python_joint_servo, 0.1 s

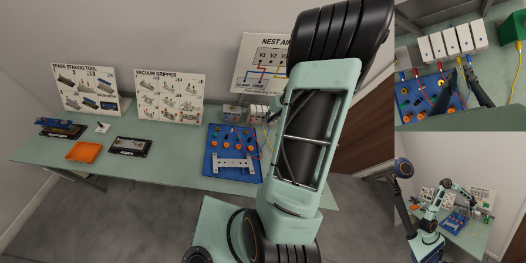R joints -16 35 -33 103 41 39 -51, 590 -67 103, 27 6 -96, 17 -99 -2, 21. Torso joints 381. Base. Camera -8 158 649, 58 18 -79, 30 -95 0
arm.servo_j([-0.272, 0.607, -0.582, 1.793, 0.723, 0.679, -0.891])
arm.gripper.move(0.021)
torso.move(0.381)
base.move(0.000, 0.000, 0.000)

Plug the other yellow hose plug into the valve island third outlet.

arm.servo_j([-0.311, 0.480, -0.631, 1.896, 0.653, 0.689, -0.875])
arm.gripper.move(0.044)
